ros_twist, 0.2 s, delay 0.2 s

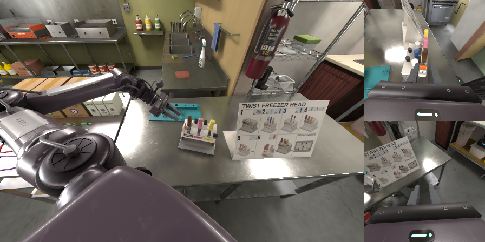R 432 -445 406, 74 20 -65, 25 -97 0, 24. L 408 336 237, 37 -73 -57, -89 -46 1, 28. Base. Head 41 47. Camera 114 53 640, 51 45 -73, 65 -76 0

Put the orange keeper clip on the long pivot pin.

right_twist: {linear: {x: 0.000, y: 0.000, z: 0.000}, angular: {x: 0.00, y: 0.00, z: 0.00}}
right_gripper: {position: 0.024}
left_twist: {linear: {x: -0.037, y: 0.075, z: 0.106}, angular: {x: 0.00, y: 0.00, z: 0.00}}
left_gripper: {position: 0.080}
cmd_vel: {linear: {x: 0.000, y: 0.000}, angular: {z: 0.00}}
head: {pan: 0.00, tilt: 0.00}
